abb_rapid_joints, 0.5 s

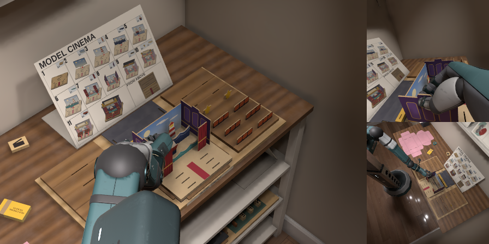R joints 107 70 80 -32 61, -126 -725 149, 34 -70 -63, -88 -47 6, 0, tips 15 39 124, 21 52 126, 4 53 125. Torso joints 782. Base. Camera -25 356 1380, -13 -67 -73, -98 19 0
MoveAbsJ [107.2,69.5,80.2,-32.0,61.4], vmax, fine, tool0;
g_MoveTo 0.0;
Set_thumb [15.2,38.6,124.1];
Set_index [21.2,51.8,125.8];
Set_middle [4.0,52.9,125.4];
Set_torso [782.1];
Set_base [0.0,0.0,0.0];

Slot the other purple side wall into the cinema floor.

MoveAbsJ [107.3,70.6,79.5,-32.4,62.1], vmax, fine, tool0;
Set_thumb [14.7,48.6,120.5];
Set_index [20.6,46.1,123.2];
Set_middle [4.2,49.8,124.0];
